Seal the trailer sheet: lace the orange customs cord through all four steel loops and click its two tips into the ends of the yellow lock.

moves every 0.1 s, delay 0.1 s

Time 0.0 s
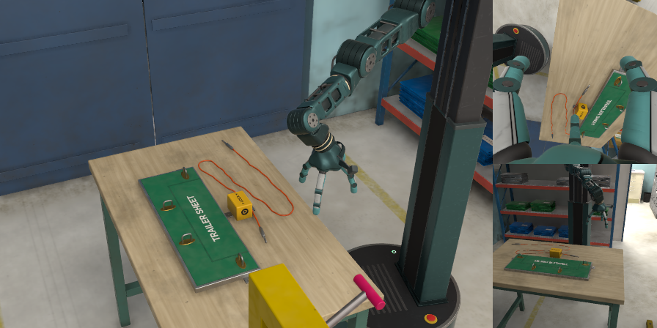C534 R553771619500600500402500481148t500416653i573542653m427542653e573694666

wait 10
R500499500t500506500i495497500m505497500
Rt500512500i490494500m510494500
Rt500511500i490494500m510494500
Rt500509500i491495500m509495500
Rt500506500i491495500m509495500
Rt500505500i491495500m509495500
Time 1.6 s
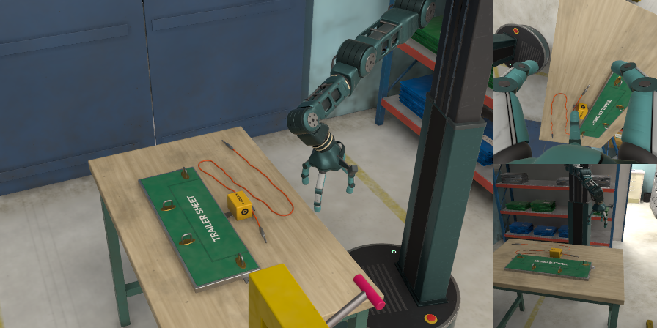C534 R553771619500600500402500481123t500430653i560535653m440535653e573693666

Rt500505500i491495500m509495500
Rt500507500i491495500m509495500
Rt500508500i491495500m509495500
Rt500508500i490494500m510494500
Rt500508500i490494499m510494499
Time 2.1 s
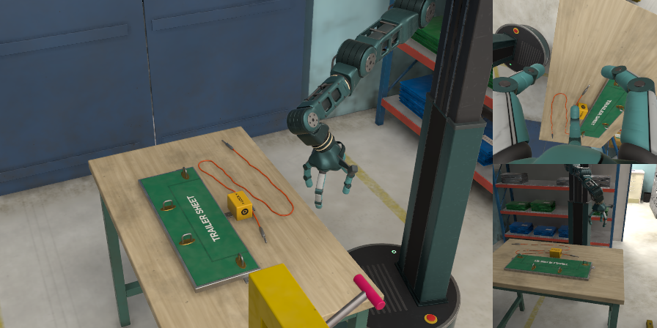C534 R553771619500600500402500481095t500440653i547527653m453527653e573693666

Rt500508500i490494495m510494495 B505500505
Rt500508500i489494489m511494489 B515500515
Rt500509499i489494485m511494485 B527501528
R497502498t500512494i490494489m510494489 B538501539
Rt500512489i491495494m509495494 B547502547
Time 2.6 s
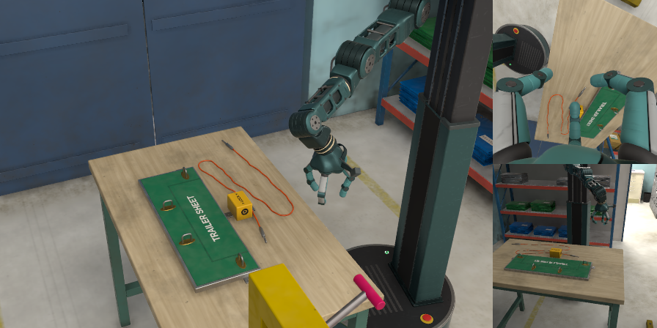C534 R553771613500600500403499475059t500453652i529517640m471517640e570693662

Rt500511486i492495498m508495498 B555503555
Rt500511489i495497499m505497499 B561504562
R501500499t500509494i496498500m504498500 B565504565
Rt500507498 B567504567
Rt500505500 B568504568
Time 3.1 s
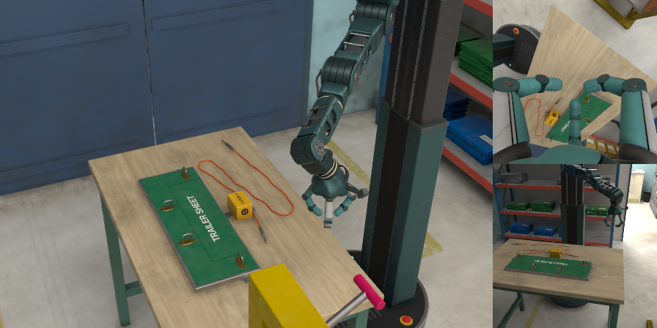C534 R552771587500600500411500455033t500472637i520512637m480512637e560694640

Rt500505500 B566504566
Rt500501501 B562504561
Rt500502500 B555503555
B547503547
B538502538
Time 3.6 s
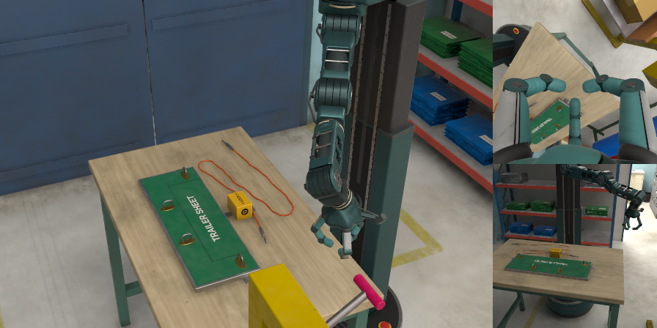C534 R558771557500600500424500435028t500477637i519511637m481511637e553694609

B527501526
R500499502 B515501514
R499498503
R500498503
hold
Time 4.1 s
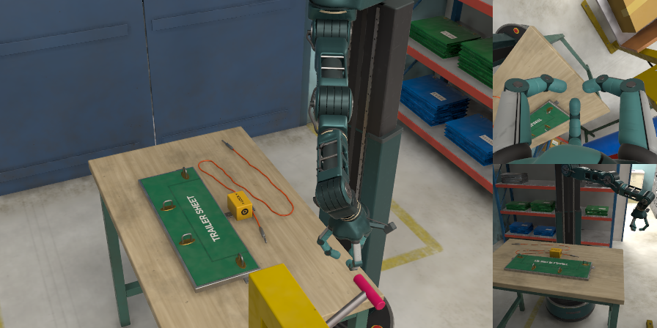C534 R560771552500600500428500431028t500477637i519511637m481511637e552693602

hold
hold
hold
hold
hold
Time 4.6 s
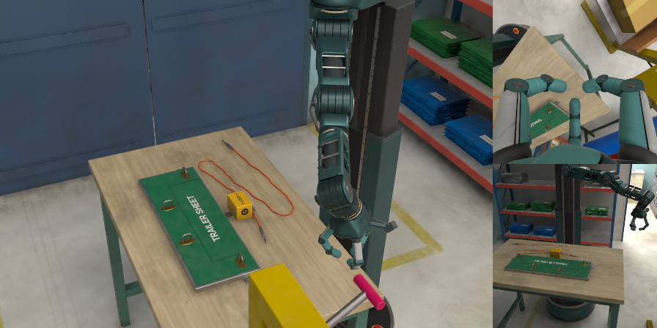C534 R560771552500600500428500431028t500477637i519511637m481511637e552693602

hold
R500501501 B500500500
R500507500e500507500
R500516499e500517500
R500523500e500525500
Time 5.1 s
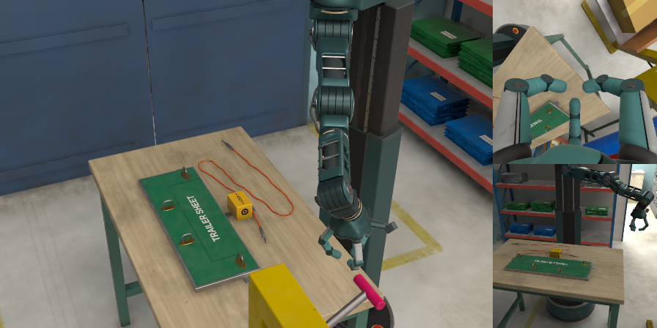C534 R560774552500600500428500431028t500477637i519511637m481511637e552697602

R500525500e500529501
R500523500e500526501
R500520500e500521500
R500514500e500510499
Re501502498
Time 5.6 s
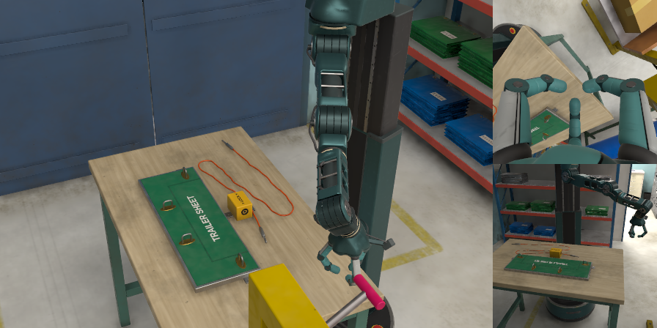C534 R561785552500600500428500431028t500477637i519511637m481511637e552708603

hold
hold
hold
hold
R499501500
hold
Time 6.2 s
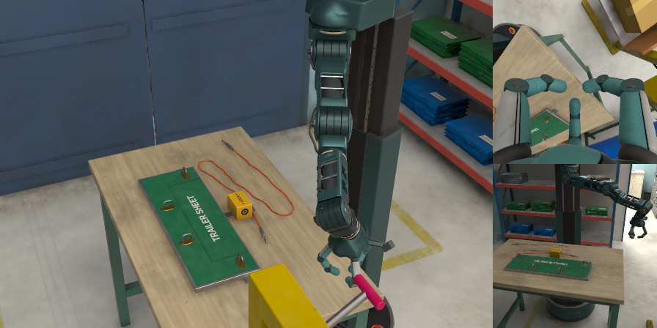C534 R561786552500600500428500431028t500477637i519511637m481511637e552708602

R498502499499499499500
R497503498498498498500
R495505496496497497500
R493506495495497496500
R491506494494496495500
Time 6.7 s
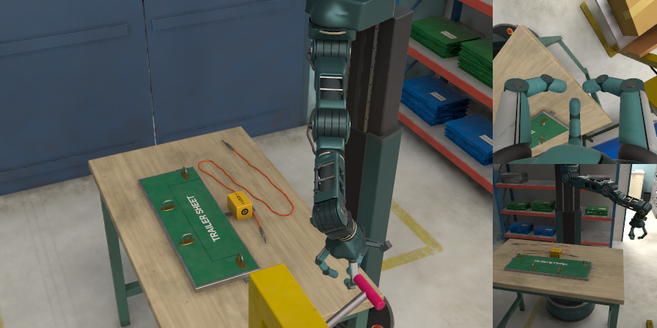C534 R559787551503600497430500429028t500477637i519511637m481511637e551710603

R490507493493495494500
R488508493492494493500
R487510493490492492500
R485510492489492492500
R483509492487491492500
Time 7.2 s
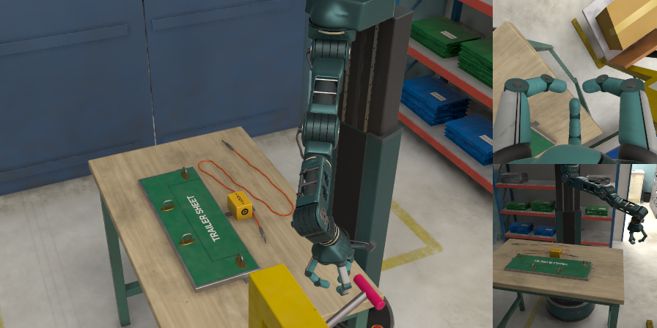C534 R554791547515598484437497422028t500477637i519511637m481511637e544714604

R482509493486491492500
R480508494484490492500
R479508495483489492500e480518511
R478507497482489492500e479523514
R477507500480488492500
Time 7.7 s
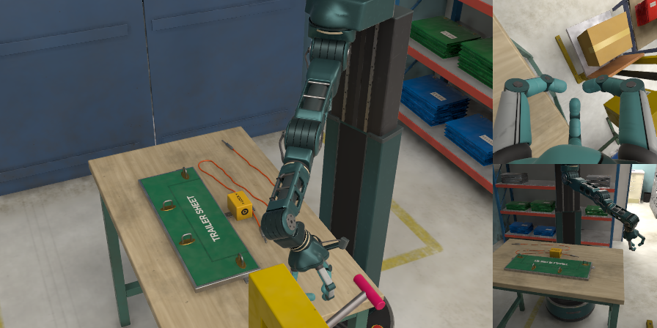C534 R545795543534587464451484414028t500477637i519511637m481511637e534722608

R476505503479487493500
R475504506478487493500
R475503510477487494500
R474503514476486496500
R474503519475485497500
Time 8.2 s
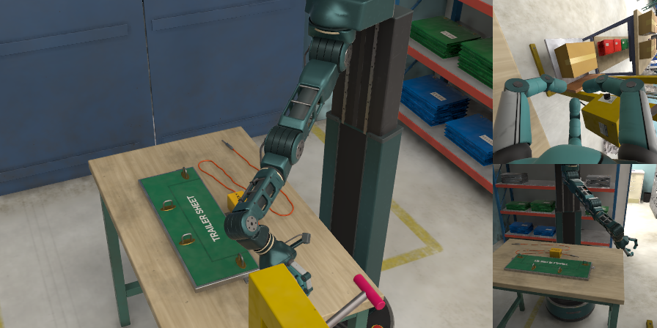C534 R533797544555563445467457416028t500477637i519511637m481511637e523733617

R474502523474485498500
R475503528473485500500
R475503532473485501500
R475505538473486503500
R472508546473487505500
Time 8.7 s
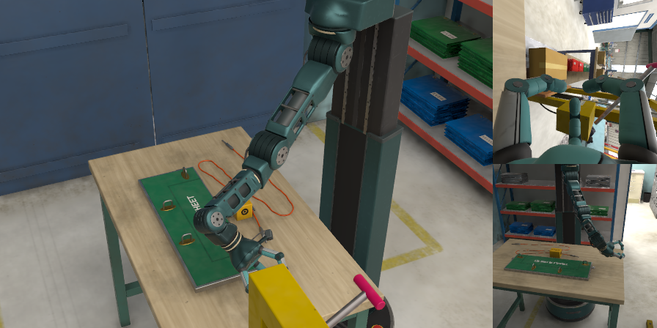C534 R519798557573533440486422439028t500477637i519511637m481511637e513744630

R466513558475488507500
R457517570479493507500
R453522579486499507500
R455523583492504506500
R463521583496506505500
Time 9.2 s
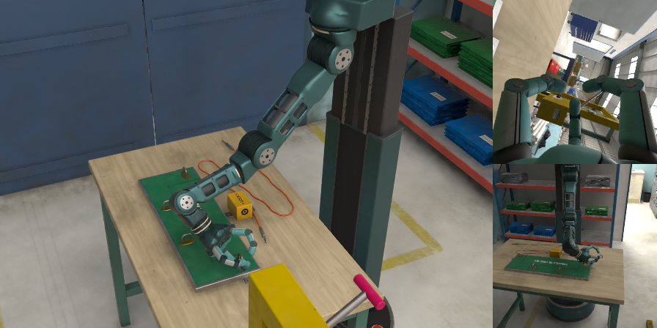C534 R499805589579518441503404474028t500477637i519511637m481511637e507758653

R472520582497507504500
R480520581498508504500
R483520580502509505500
R481525582508510505500
R474529587515513505500t500488503
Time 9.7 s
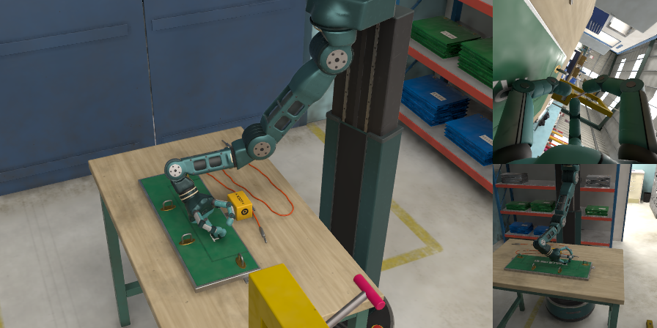C534 R483814631568523430510403478021t500487634i519511637m481511637e508768679

R467531594521517503500t500482505
R495503500500500499500i498499500m502499500 B500500500
R504500478493495497500t500478507i496498500m504498500
R503504485t500486504
hold
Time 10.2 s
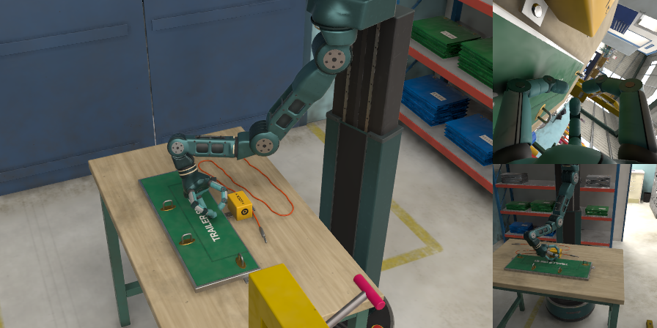C534 R476816651557542429519410462024t500480636i518510637m482510637e511771686

hold
R501506499495500496500t500493502
R500499500492500500500t500495501
R499493503489501505500t500496501
R493494516494505506500t500498500
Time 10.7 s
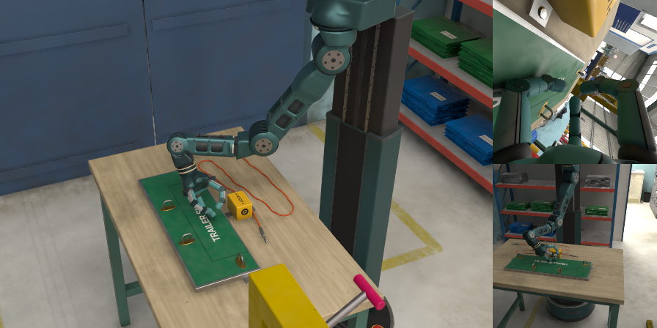C534 R475815653556542428520409463023t500476638i515509637m485509637e512771687

R487499531502508504500t500504499
R484505542509511502500t500507498
R483508547512512500500t500507498
R484510549513513499500
R487509550513512499500
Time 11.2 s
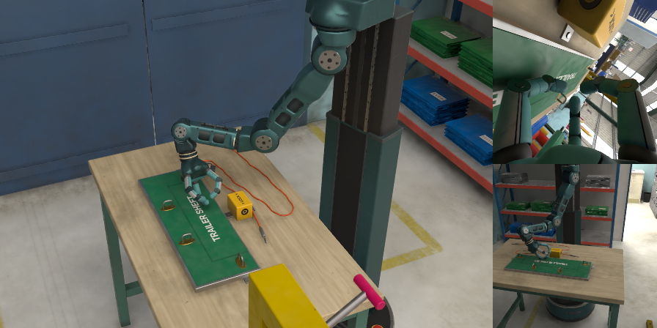C534 R468816669541550424521413454020t500480637i515509637m485509637e513771695

R491508551514512499500
R494506552514512498500
R497505552513511498500
R500505552513511498500
R503504553513511497500
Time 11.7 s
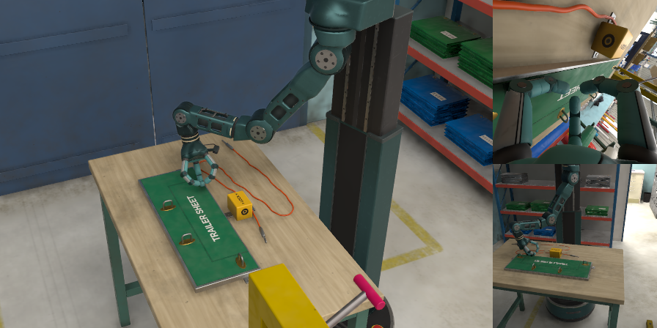C534 R463820697526567430506427432019t500482636i515509637m485509637e511769704

R505502552513511496500
R508501552513511496500
R510500551512510496500
R513498551512510496500
R516497550512510496500
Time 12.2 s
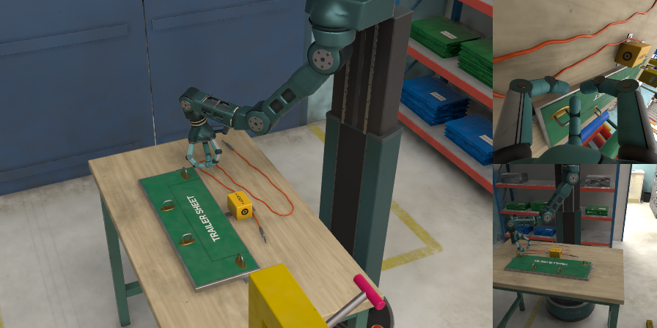C534 R466822725518580443486444418019t500482636i515509637m485509637e511766713

R518497549512510495500
R520496548512509494500
R523495548511509494500
R525495546511509494500
R524499542510509494500
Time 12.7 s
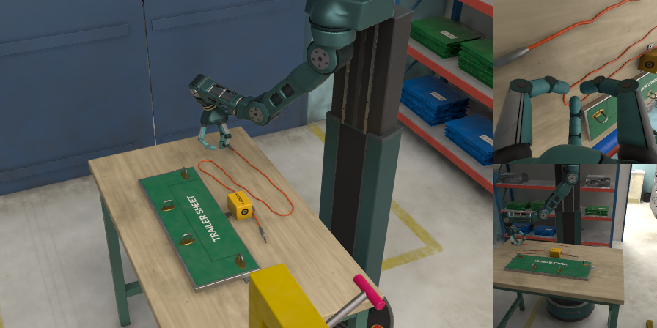C534 R475820752516589457467464413019t500482636i515509637m485509637e513763721

R522506537509508495500
R514515523506505497500
R505521508
R500516500
hold
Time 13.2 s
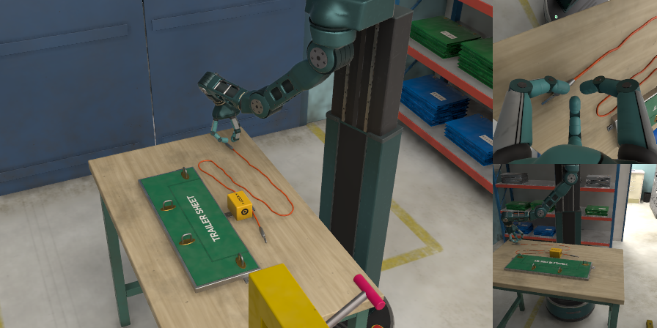C534 R484826768518592466455478414019t500482636i515509637m485509637e514760728

R500500499
hold
hold
hold
R500505499503500499500
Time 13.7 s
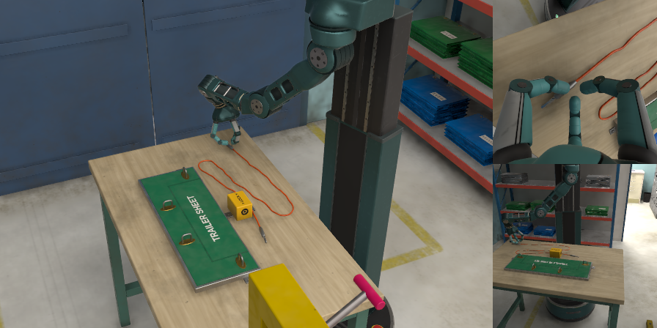C534 R484827768518593467455478413019t500482636i515509637m485509637e514761727

R501510498505500499500
R501512498504500499500
R500510499
R500506500
hold
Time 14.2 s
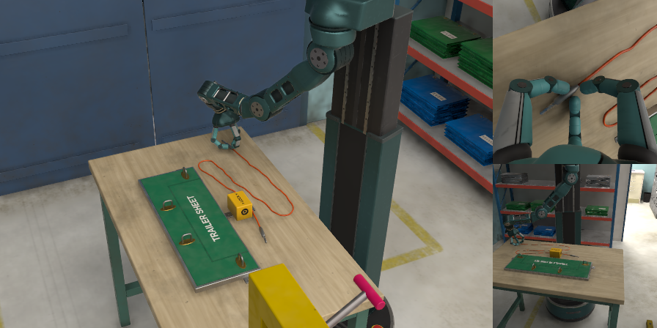C534 R485831767519594471455483413019t500482636i515509637m485509637e514762725

hold
hold
hold
Rt500504500i495497500m505497500
hold
Rt500504500
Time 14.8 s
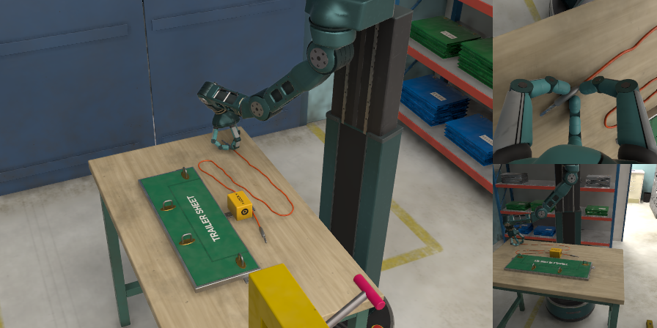C534 R484831767519594472455483413015t500484636i513508637m487508637e514762725

Rt500499500i499499499m501499499
Rt500503498i495497496m505497496
Rt500506495i491494492m509495492
Rt500509494i488493491m512493491
Rt500506496i493496495m509495494
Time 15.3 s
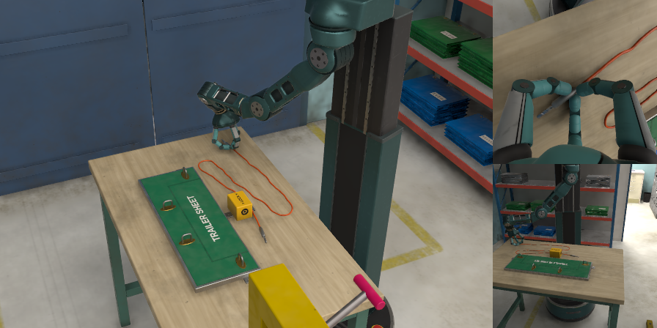C534 R484832767519594471455483413008t500485636i509505635m489506636e514762725

R499498497500497500500t500506497
R498494494501493500500t500504498i499500500m506496496
R497493489501488500500t500503499i500500501m505497497
R497495485500484499500
R497497483500482499500
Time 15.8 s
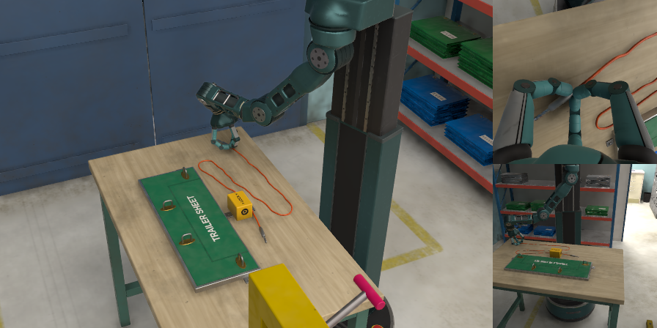C534 R484829764523594475466484407004t500487635i505503633m490506636e516765722

R496498484501482500500t500504498m506497496
R496498484501482500500
R497498484500481500500
R497498483500481500500
R497498483501482500500
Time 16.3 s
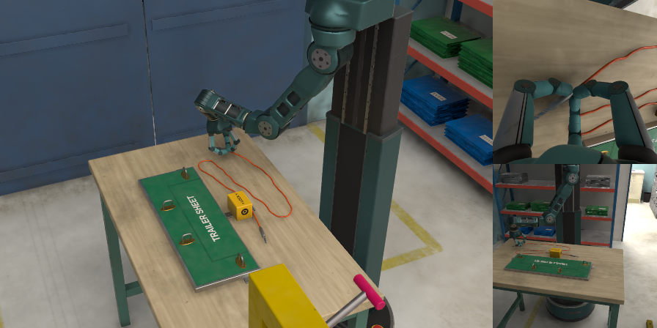C534 R482828756531594485500485401004t500487636i505503633m490506636e520771712

R497498483501482500500
R497498483500482499500
R496498484500482499500
R496498484500481500500
R497498483501481500500
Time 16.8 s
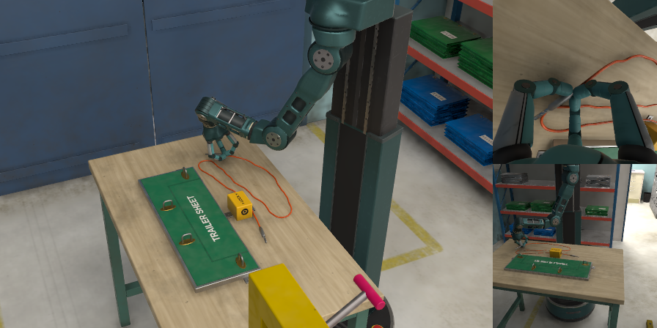C534 R480827747534594498532486406004t500487636i505503633m490506636e525776704

R498498483501482500500
R497499483500482500500
R497499483500482500500
R495498483500482500500
R493498482500482499500
